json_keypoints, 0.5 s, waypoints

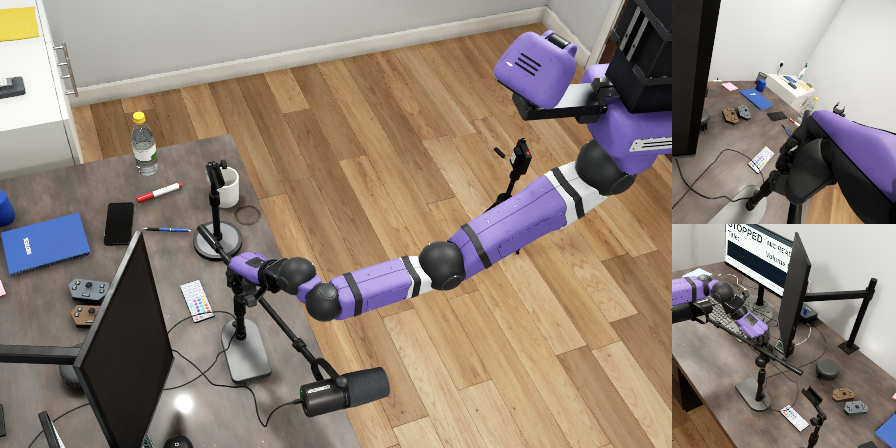R 722 -60 1044, 24 -6 -97, 46 -87 17, 9, tips 14 26 121, 15 68 123, 7 32 75, -8 29 69, -17 30 59. Base. Camera 777 885 2415, -17 -62 -77, -98 18 7
{"arm": {"points": [693.4, -52.6, 1160.1, 715.4, -47.2, 1041.4, 728.8, -72.5, 1046.3], "thumb": [14.5, 26.1, 121.2], "index": [15.2, 68.0, 122.6], "middle": [7.1, 32.2, 75.4], "ring": [-8.1, 29.2, 69.3], "little": [-17.0, 30.2, 59.5]}, "base": [0.0, 0.0, 0.000]}

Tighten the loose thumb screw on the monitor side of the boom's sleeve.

{"arm": {"points": [713.4, -91.7, 1161.5, 714.8, -47.3, 1048.8, 730.1, -75.9, 1042.6], "thumb": [14.6, 25.3, 122.0], "index": [15.3, 70.7, 122.6], "middle": [6.4, 35.6, 85.9], "ring": [-8.8, 31.7, 76.2], "little": [-17.4, 32.0, 66.9]}, "base": [0.0, -0.3, 0.000]}
